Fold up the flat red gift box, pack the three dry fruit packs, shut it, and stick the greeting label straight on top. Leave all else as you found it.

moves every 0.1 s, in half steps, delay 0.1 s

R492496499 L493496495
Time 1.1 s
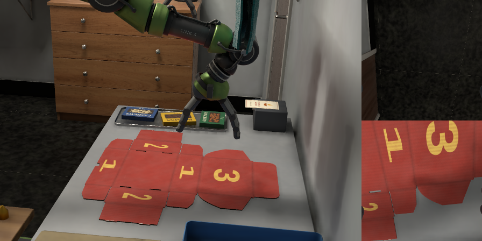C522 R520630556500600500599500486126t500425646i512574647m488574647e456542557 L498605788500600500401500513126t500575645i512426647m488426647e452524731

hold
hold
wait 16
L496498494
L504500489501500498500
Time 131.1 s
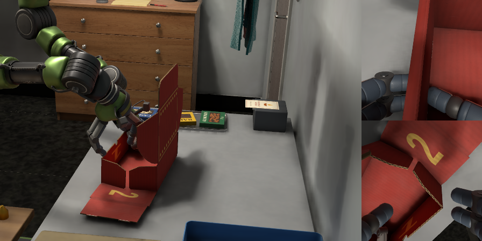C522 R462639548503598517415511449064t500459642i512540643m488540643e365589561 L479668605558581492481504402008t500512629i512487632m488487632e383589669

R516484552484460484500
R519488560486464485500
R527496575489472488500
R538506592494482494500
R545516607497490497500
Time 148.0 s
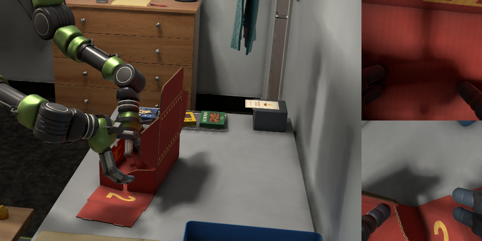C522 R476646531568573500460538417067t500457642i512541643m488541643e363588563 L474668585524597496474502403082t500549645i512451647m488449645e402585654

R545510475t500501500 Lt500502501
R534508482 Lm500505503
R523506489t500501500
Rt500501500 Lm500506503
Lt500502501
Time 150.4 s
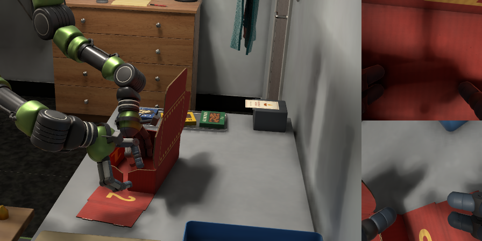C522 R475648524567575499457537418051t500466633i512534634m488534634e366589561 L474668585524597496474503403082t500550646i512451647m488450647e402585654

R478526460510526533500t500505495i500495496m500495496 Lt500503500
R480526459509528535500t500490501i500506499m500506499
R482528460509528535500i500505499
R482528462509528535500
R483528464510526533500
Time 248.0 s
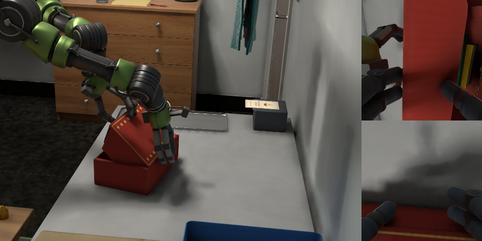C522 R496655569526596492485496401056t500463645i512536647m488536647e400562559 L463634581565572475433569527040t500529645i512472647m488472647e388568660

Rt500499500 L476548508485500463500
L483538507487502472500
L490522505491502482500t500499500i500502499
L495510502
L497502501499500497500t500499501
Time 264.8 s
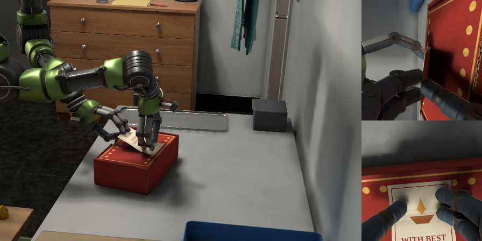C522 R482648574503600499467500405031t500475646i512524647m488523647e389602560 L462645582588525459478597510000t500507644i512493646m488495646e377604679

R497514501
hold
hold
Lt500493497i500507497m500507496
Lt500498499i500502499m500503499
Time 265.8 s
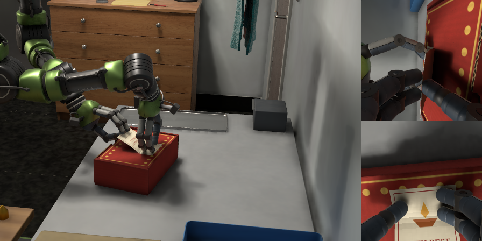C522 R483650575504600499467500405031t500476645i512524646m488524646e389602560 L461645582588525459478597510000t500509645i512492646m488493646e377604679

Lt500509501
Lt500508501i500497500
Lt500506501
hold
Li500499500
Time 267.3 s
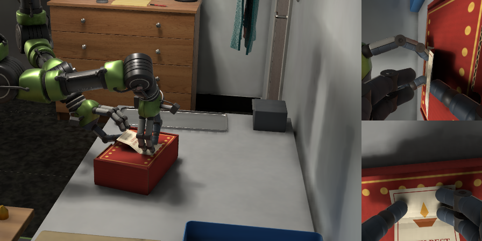C522 R483650575504600499467500405031t500475645i512524647m488524646e389602560 L461644582588524459478597510015t500517645i512485646m488485647e377604679

hold
hold
hold
Ri500500501
L504500499t500500501
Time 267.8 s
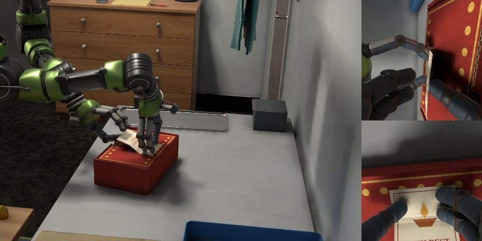C522 R483650575504600499467500405031t500475645i512524647m488523646e389602560 L461644582588524459478597510014t500516645i512485646m488485647e377604679

Rm500501502 Lt500501501
hold
Ri500501500
R497520501t500497501
Rm500502501
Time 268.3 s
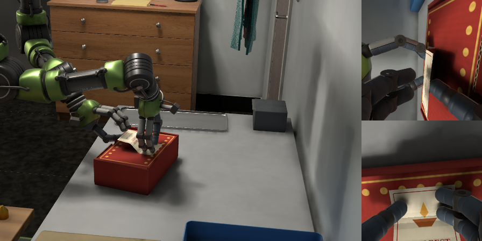C522 R483650575504600499467500405031t500475646i512523647m488523647e389602560 L462644582588524459478597510015t500517646i512485646m488485647e377604678

L500502500
L496500501t500500499
L490500503
Rt500496501 L488498504
L485498505t500501500
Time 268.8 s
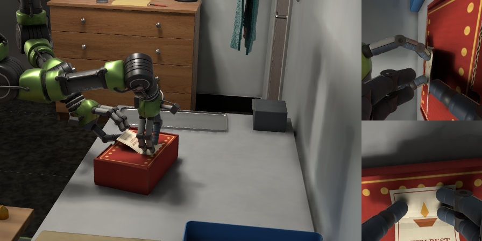C522 R483650575504600499467500405031t500476645i512524646m488524646e389602560 L461644582588524459478597510015t500517646i512485646m488485647e377604679

L483498507
L478498507t500497499
L478498509500500500500t500495498
Ri500500501 L475498510t500492497
L471498511t500494498
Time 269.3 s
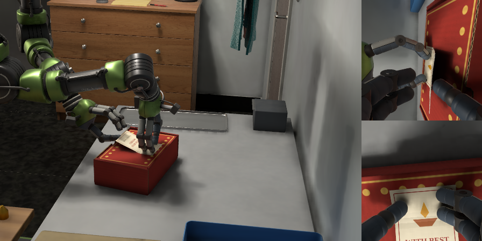C522 R483650575503600499467500405031t500476645i512524646m488524646e389602560 L458644583588524459478597510017t500519646i512485646m488485647e376604681

Rt500495502 L476498508t500499500
L478500507
L483500507
hold
Rt500495501m500502502
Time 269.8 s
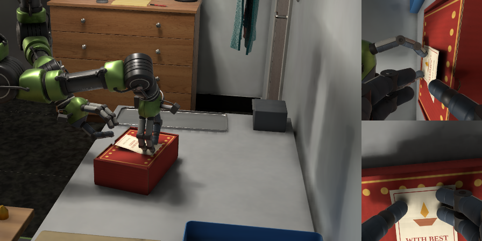C522 R483650575504600499467500405031t500475646i512524647m488524646e389602560 L453644585588524459478597510014t500516645i512485646m488485647e375603685

L500500500
L500500500
hold
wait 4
Ri500501501
Rm500503502
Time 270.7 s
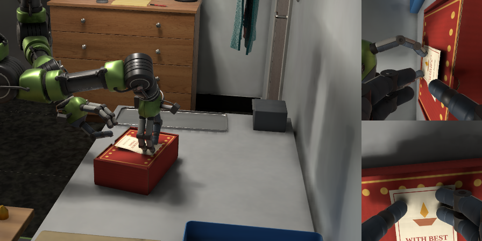C522 R483650575504600499467500405031t500475645i512523647m488523647e389602560 L452644585588524459478597510014t500516645i512485646m488485647e375603685

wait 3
Ri500502500
L503500503
R496516501 L508494520501496503500
R493512502 L518486540502490505500
R486508504m500504502 L531478568505484510500
R478504507 L546472586505482515500
R469504510i500499500 L561472593505486515500
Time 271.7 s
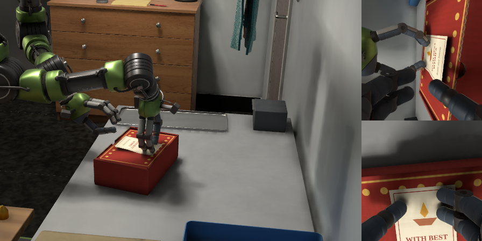C522 R482650575504600499467500405033t500474646i512525647m488523647e389602560 L455642591589527464475596510014t500516645i512485646m488485647e373603687

R460506511 L570476590505492515500
R455508514t500501500m500503501 L576480586504498512500
R453508513t500503499 L579484583504500512500
R453508513t500504499m500502500 L582486575504500512500
R452508515t500504499 L584488568506498513500
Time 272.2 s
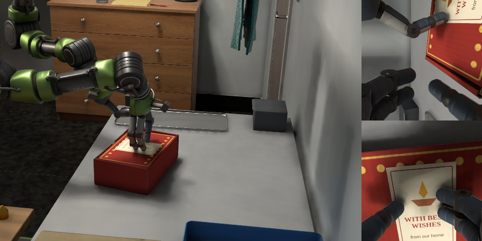C522 R476650578504600499468500405035t500472646i512524647m488525647e382603561 L470637610587538469464592512014t500516645i512485646m488485647e366602685

R450508514t500502500 L587490560506498513500
R450508516 L584492557506498513500
R455508514 L572492549504500512500
R464506511 L555494536
R476506507m500501501 L533496522502498505500
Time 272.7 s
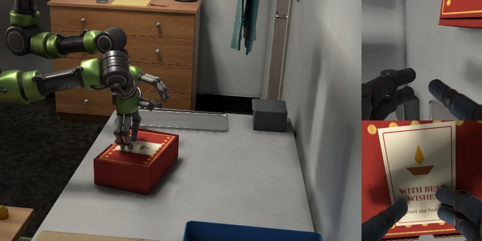C522 R466650581504600499468500405032t500476645i512524647m488525647e373604561 L488635624583548471455588516014t500516645i512485646m488485647e373604674

hold
R491506501t500499500
hold
hold
Rt500499500
hold
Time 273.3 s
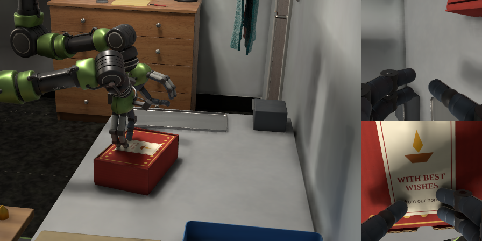C522 R464650581504600499468500405032t500475645i512524647m488524647e370605561 L493635627582550472452586516014t500516645i512485646m488485647e376604672

hold
L496498501
hold
hold
Rm500501501 L498500499
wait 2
R496488499501500498500t500489500i500509500m500511500 Lt500509500i500491500m500491500
R495468496500500494500t500478500i500520500m500522500 L500498500t500517500i500483500m500483500
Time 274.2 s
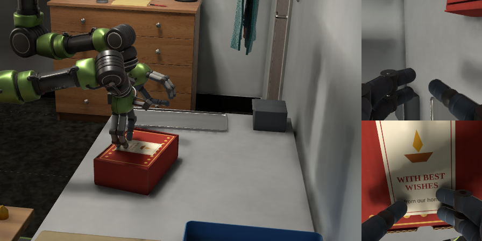C522 R464650581504600499468500405032t500475645i512524647m488524647e371605561 L492635627582550472452587516015t500516645i512485646m488485647e376604672

R501444479503498486500t500478500i500521500m500525499 L506496502t500524500i500476500m500476500
R508430460505498479500t500487500i500514500m500514500 L513494505501500503500t500522500i500477500m500478500
R515426440510496472500t500497500i500506500m500504500 L521492507502500505500m500485500
R521428427511496468500i500501500m500498500 L527490507502500507500i500492500
R524432419512496466500 L530488506502500507500
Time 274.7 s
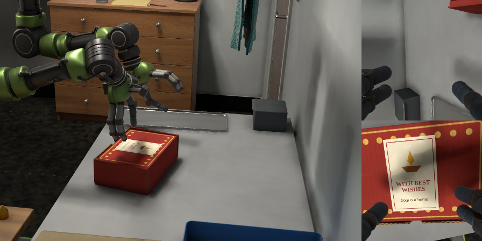C522 R466638574517598503470508405074t500454646i512544647m488546647e368605561 L495634628581552473451586517069t500544646i512457646m488458647e378605671

R526436420512496466500 L529490508502500507500
R520446431511496470500 L525492507502500505500
R516458448508496477500 L517494506
R508474471505498487500 L509496503501500503500
R503486486
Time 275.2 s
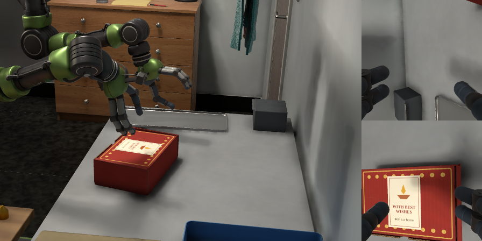C522 R471626560538592512476522406073t500454646i512544647m488545647e367605560 L501633629579555473448583518072t500545646i512456646m488456647e386605668

R499496497
hold
hold
hold
hold
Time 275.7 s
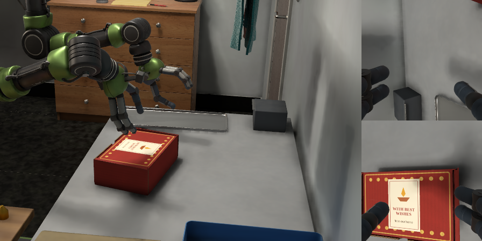C522 R472625559539591512476523406073t500454646i512544647m488545647e368605560 L501633629578556473447583518072t500545646i512456646m488456647e387604668

hold
hold
hold
hold
hold
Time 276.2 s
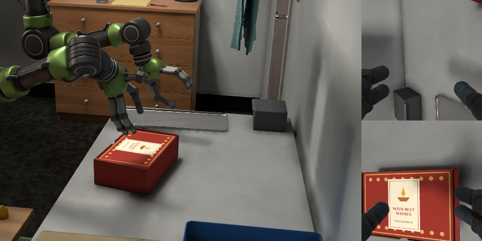C522 R472625559539591512476523406073t500454646i512544647m488545647e367605560 L501633629578556473447583518072t500545646i512456646m488456647e387604668

done
